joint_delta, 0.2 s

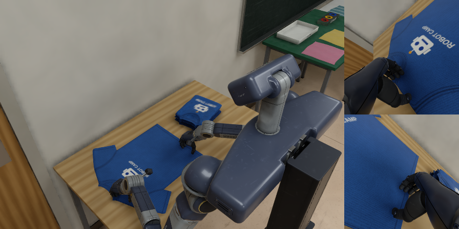R joints 59 36 -92 82 15 -51 37, 528 -206 16, 0 0 -100, 100 1 0, 50, tips 15 14 124, 21 79 125, 4 80 125, -12 80 122, -28 82 109. L joints 59 30 -83 84 13 -54 27, 529 213 24, 0 0 -100, -100 -1 0, 50, tips 15 -14 124, 21 -79 125, 4 -79 125, -12 -80 122, -28 -82 109. Torso joints 648. Base. Camera -256 646 1244, 55 -52 -65, -70 -71 -3

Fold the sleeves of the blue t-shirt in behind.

R499498500496501502500499t500500500i500500501m500500500r500500500 L500500500499500501500501t500500500i500500500m500499500r500500500l500500500 B500500500
